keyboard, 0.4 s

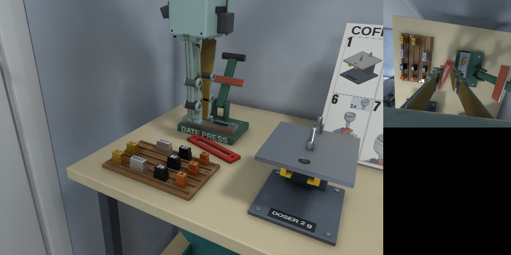R 22 241 612, 0 100 0, 50 0 86, 24. Camera 324, 1 42 91, 100 -2 0

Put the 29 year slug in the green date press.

> a32 f1 s81
